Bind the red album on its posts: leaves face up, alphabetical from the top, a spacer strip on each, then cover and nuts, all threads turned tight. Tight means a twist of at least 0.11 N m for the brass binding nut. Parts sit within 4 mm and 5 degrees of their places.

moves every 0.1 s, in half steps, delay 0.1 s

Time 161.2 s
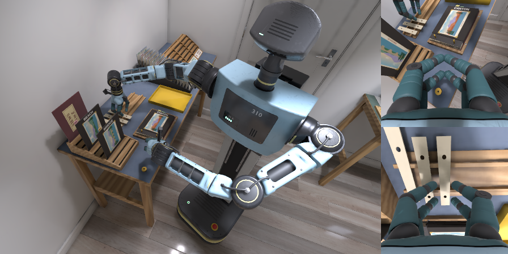C547 R418702456501600500533500595025t519479631i519521631m481521631r481479631e493635470 L476681384474566571596523514000t519506630i519493631m481494630r481507630e557633308

R483522509502498502500
R493518505
R500514502
hold
Li500503499
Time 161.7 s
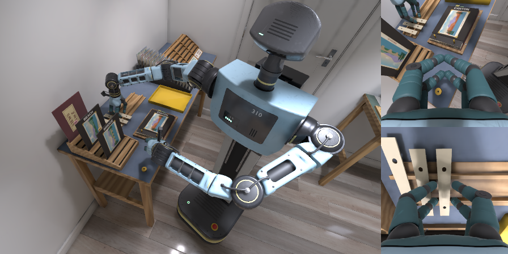C547 R415707457500600500531500595025t519479631i519521631m481521631r481479631e490635467 L476681384474566571596523514000t519506630i519492630m481494631r481507631e557633308

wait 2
Rt500505500i500496500m500495500r500505500
hold
Ri500496500m500495500r500505500
Rt500505500i500496500m500495500r500505500
Rt500505500i500496500m500499500r500501500
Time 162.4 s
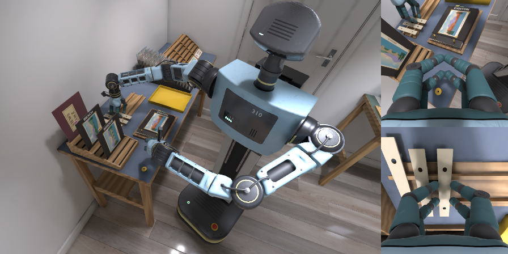C547 R415707457500600500531500595017t519484631i519517631m481517632r481483631e490635467 L476681384474566571596523514000t519506630i519492630m481494631r481507631e557633308

Rt500501500i500499500m500498499r500502499
Rt500502498i500495498m500492497r500507497
Rt500504498i500492497m500490496r500509497
Rm500492497r500507498
Rt500505499i500493498m500492498r500507498
R502496500t500504499i500494498m500493498r500507498
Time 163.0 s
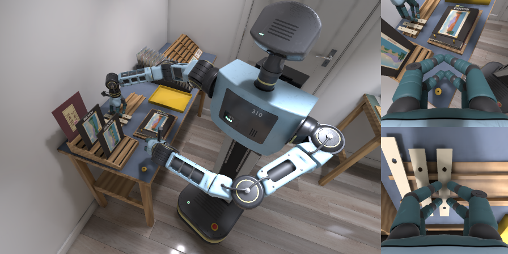C547 R415707457500600500531500595007t519488630i519512629m481511630r481488630e490635467 L476681384474566571596523514000t519506630i519492630m481494631r481507631e557633308

R502488500i500493497m500491497r500509497
R506474499t500505498i500492497m500490496r500510496
R512458495
R534450483
R563452465
R597460450
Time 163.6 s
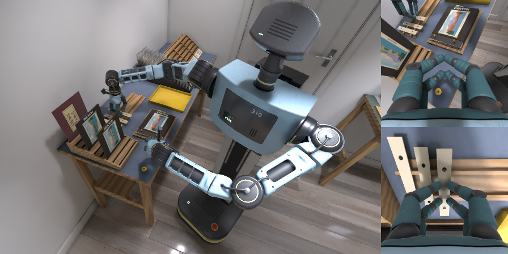C547 R417701456499600500531500595007t519488630i519512630m481511630r481488630e492634469 L476681384474566571596523514000t519506630i519492630m481494631r481507631e557633308

R622468436e590522526 Li500504498
R639474430e601538513
R645478424e604542501
R645480422e598532499 Li500504499
R639480422e588518500
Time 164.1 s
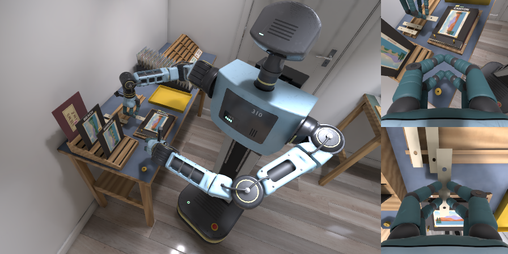C547 R441695443498600501531500595007t519488630i519512630m481511630r481488630e512639474 L476681384474566571596523514000t519506630i519493630m481494631r481507631e557633308

R623486426 Lm500503498
R598494432
R567504448
R539516463
R520520480
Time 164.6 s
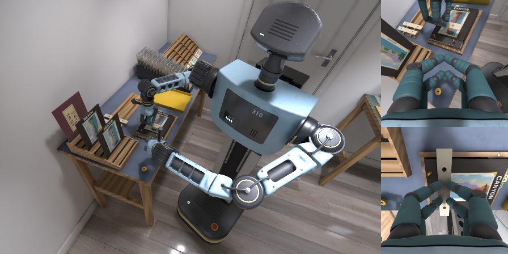C547 R464692428498600501531500595007t519488630i519512630m481511630r481488630e526641474 L476681384474566571596523514000t519506630i519493630m481494630r481507631e556633308

R509516491
R504510496
hold
hold
hold
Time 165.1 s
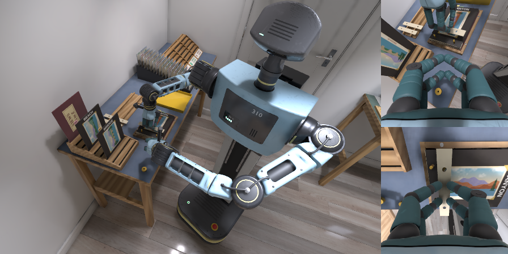C547 R467696425500600500531500595007t519488630i519512630m481511630r481488630e526642474 L476681384474566571596523514000t519506630i519493630m481494630r481507631e556633308

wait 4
R497502486 Li500503499
R492504471
R491506467
R492504471
R498506482498500500500
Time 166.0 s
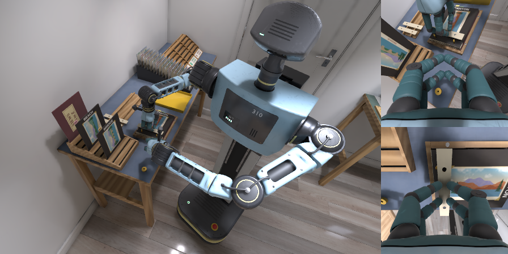C547 R465697421500600500531500595007t519488630i519512630m481511630r481488630e521644472 L476681384474566571596523514000t519506630i519492631m481494630r481507631e556633308

R501510490
R502514496
R502516498
R500516500
R502514500 Lm500504499
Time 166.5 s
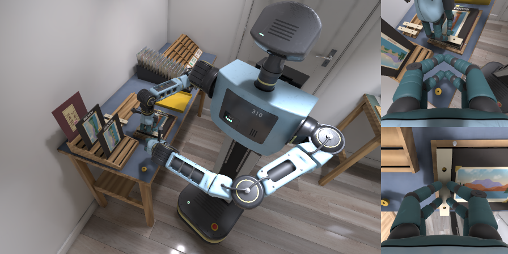C547 R465699419500600500531500595007t519488630i519512630m481511630r481488630e521644472 L476681384474566571596523514000t519506630i519492631m481494630r481507631e556633308

R502508500
hold
hold
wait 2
R502502500
R504506500
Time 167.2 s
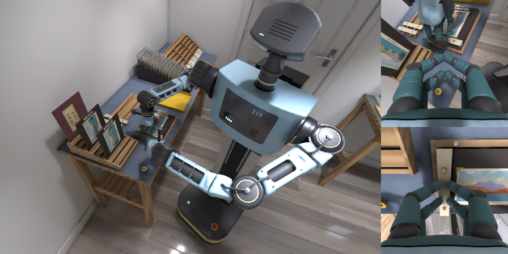C547 R464701419500600500531500595007t519488630i519512630m481511630r481488630e521645472 L476681384474566571596523514000t519506630i519492631m481494631r481507631e556633308

R504508500
R504508500
hold
R502502500
hold
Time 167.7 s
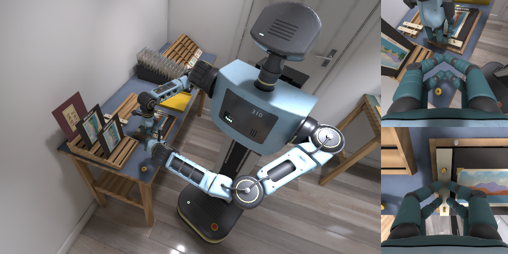C547 R464703419500600500531500595007t519488630i519512630m481511630r481488630e521645472 L476681384474566571596523514000t519506630i519492631m481494631r481507631e556633308

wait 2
Rt500503499i500495498m500494498r500506498
R502496500t500499500i500501500m500500499r500501500
R502490500t500496501i500504501m500504501r500496501
R502478500500502500500t500495501i500505501m500505501r500495501
R497454506500508500500
R487426511500518500500i500502501
